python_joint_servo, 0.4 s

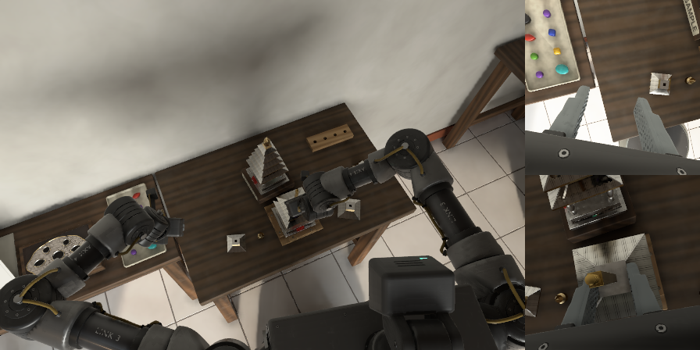R joints 90 -3 -122 96 -55 -34 -7, 544 12 937, 50 12 -86, 23 -97 0, 33. L joints 99 69 -105 124 -67 -15 -50, 476 399 1052, 35 -7 -94, -21 -98 0, 52. Torso joints 848. Base. Camera 39 190 2095, 47 -6 -88, -17 -99 -2
right.servo_j([1.566, -0.044, -2.124, 1.671, -0.954, -0.593, -0.129])
right.gripper.move(0.033)
left.servo_j([1.730, 1.198, -1.834, 2.161, -1.172, -0.258, -0.867])
left.gripper.move(0.052)
torso.move(0.848)
base.move(0.000, 0.000, 0.000)

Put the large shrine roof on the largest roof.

right.servo_j([1.541, -0.046, -2.136, 1.649, -0.933, -0.605, -0.150])
right.gripper.move(0.000)
